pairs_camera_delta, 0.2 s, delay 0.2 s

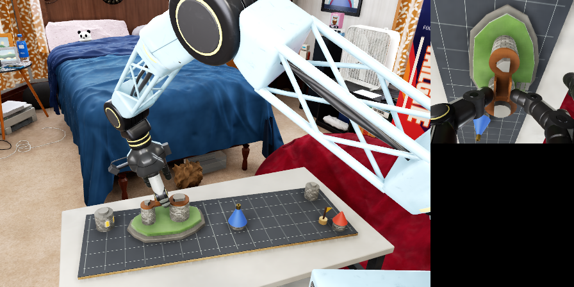R -148 147 1009, 25 83 50, -29 -43 85, 22, tips 0 -24 176, 30 94 176, 0 21 178, -30 95 176. Camera 706, 2 -89 -45

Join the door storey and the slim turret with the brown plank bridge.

position x=+13 y=-21 z=-10 rotation rx=-0.5 ry=-2.7 rz=-1.3 grip=+21 thumb thumb_x=+0 thumb_y=-12 thumb_z=+0 index index_x=+0 index_y=+17 index_z=-9 middle middle_x=+0 middle_y=+12 middle_z=+0 ring ring_x=+0 ring_y=+16 ring_z=-9
